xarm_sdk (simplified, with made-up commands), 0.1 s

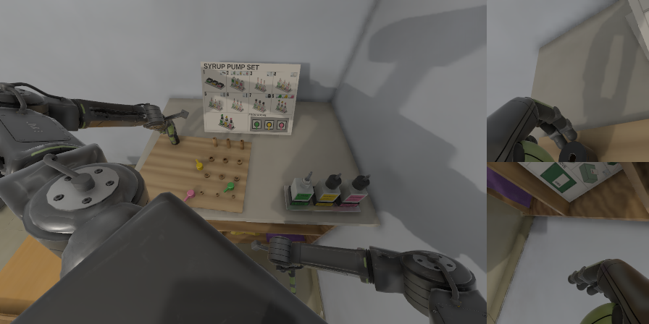R 241 -76 686, -36 -56 -75, 91 -4 -40, 96, tips 15 -12 123, 21 106 124, 4 106 125, -13 107 122, -28 104 102. L 342 644 841, 1 -1 -100, -58 -82 0, 39, tips 16 -19 125, 24 -73 126, 6 -72 126, -10 -40 66, -21 -39 59. Base. Head 37 53. Camera 80 49 1417, 48 36 -80, 61 -79 0
right.set_servo_cartesian([241.0, -76.1, 686.5, -151.6, 31.7, 103.4])
right.set_gripper_position(850)
right.move_thumb(14.9, -12.1, 123.0)
right.move_index(21.1, 105.7, 124.2)
right.move_middle(4.0, 106.4, 125.3)
right.move_ring(-12.5, 106.7, 121.6)
right.move_little(-28.2, 104.4, 102.2)
left.set_servo_cartesian([342.2, 643.7, 841.2, 179.8, -0.5, -35.3])
left.set_gripper_position(342)
left.move_thumb(15.5, -19.0, 124.7)
left.move_index(23.8, -73.4, 125.6)
left.move_middle(6.2, -71.9, 125.9)
left.move_ring(-9.8, -40.2, 65.7)
left.move_little(-21.0, -38.9, 59.3)
base.move(0.0, 0.0, 0.0)
head.move(37.4, 53.2)

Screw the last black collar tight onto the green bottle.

right.set_servo_cartesian([241.0, -75.9, 686.5, -151.6, 31.7, 103.4])
right.move_thumb(14.9, -12.0, 123.1)
right.move_index(21.1, 105.6, 124.3)
right.move_ring(-12.6, 106.7, 121.6)
left.set_servo_cartesian([341.2, 643.4, 833.3, 179.8, -0.6, -35.2])
left.set_gripper_position(173)
left.move_thumb(14.5, -23.5, 124.7)
left.move_index(23.8, -67.3, 125.6)
left.move_middle(6.2, -66.0, 125.9)
left.move_ring(-9.9, -40.1, 65.7)
left.move_little(-21.4, -39.6, 58.6)
base.move(0.2, 0.1, 0.0)
